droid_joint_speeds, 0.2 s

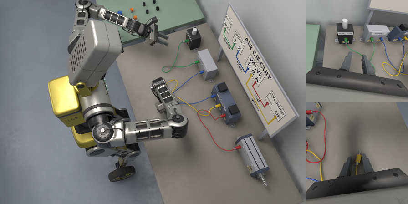R joints 86 14 -114 102 -106 112 172, 379 -157 35, 12 -71 -70, -99 -17 0, 30. L joints 41 76 -49 126 -135 45 40, 487 255 139, 75 -27 -60, -33 -94 0, 30. Torso joints 423. Base. Camera 168 -595 1364, 10 39 -91, 95 -32 -4

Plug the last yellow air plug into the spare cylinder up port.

[-0.10, -0.01, -0.10, -0.10, -0.10, -0.09, -0.01, 0.73, 0.00, 0.00, 0.00, 0.00, 0.00, 0.00, 0.00, 0.73, 0.000, 0.000, 0.000, 0.00]
